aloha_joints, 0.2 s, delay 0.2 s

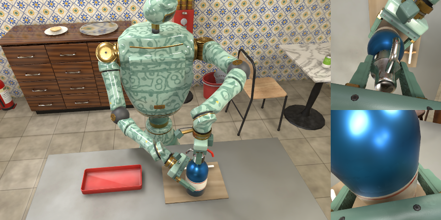R joints 36 -3 -43 63 -134 32 -46, 565 130 76, 52 76 -39, 83 -56 1, 91. L joints 102 19 -105 67 132 -98 153, 562 126 231, 1 0 -100, -97 23 -1, 45. Torso joints 433. Base. Camera 1180 -52 991, -77 6 -64, 9 100 -1
[1.783, 0.326, -1.834, 1.172, 2.312, -1.714, 2.677, 0.41, 0.636, -0.059, -0.754, 1.093, -2.346, 0.563, -0.803, 0.83, 0.433, 0.000, 0.000, 0.000]

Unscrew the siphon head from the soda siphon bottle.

[1.810, 0.314, -1.880, 1.169, 2.335, -1.702, 2.875, 0.32, 0.632, -0.059, -0.750, 1.094, -2.342, 0.557, -0.804, 0.74, 0.433, 0.000, 0.000, 0.000]
